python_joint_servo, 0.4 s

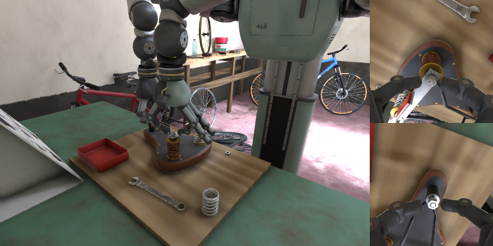R joints 108 49 -125 117 -66 0 -47, 458 -270 89, 1 0 -100, -93 -36 -1, 23, tips 0 -21 129, 23 102 130, 0 19 131, -23 99 132. L joints 101 -9 -113 72 -69 18 -73, 526 -101 118, -1 -1 -100, 42 -91 0, 23, tips 0 21 129, 23 -98 134, 0 -20 130, -23 -100 132. Torso joints 764. Base. Camera 891 248 368, -70 -59 -40, -65 76 0
right.servo_j([1.885, 0.863, -2.188, 2.043, -1.146, 0.002, -0.818])
right.gripper.move(0.023)
right.move_thumb(0.000, -0.021, 0.129)
right.move_index(0.023, 0.102, 0.130)
right.move_middle(0.000, 0.019, 0.131)
right.move_ring(-0.023, 0.099, 0.132)
left.servo_j([1.762, -0.159, -1.972, 1.258, -1.203, 0.315, -1.272])
left.gripper.move(0.023)
left.move_thumb(0.000, 0.021, 0.129)
left.move_index(0.023, -0.098, 0.134)
left.move_middle(0.000, -0.020, 0.130)
left.move_ring(-0.023, -0.100, 0.132)
torso.move(0.764)
base.move(0.000, 0.000, 0.000)

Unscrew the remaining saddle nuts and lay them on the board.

right.servo_j([1.847, 0.876, -2.136, 2.033, -1.182, -0.003, -0.378])
right.gripper.move(0.019)
right.move_thumb(0.000, -0.020, 0.129)
right.move_index(0.023, 0.103, 0.128)
right.move_middle(0.000, 0.017, 0.131)
right.move_ring(-0.023, 0.101, 0.130)
left.servo_j([1.883, -0.200, -2.151, 1.329, -0.989, 0.446, -2.043])
left.gripper.move(0.013)
left.move_thumb(0.000, 0.015, 0.127)
left.move_index(0.023, -0.101, 0.131)
left.move_middle(0.000, -0.012, 0.128)
left.move_ring(-0.023, -0.100, 0.131)
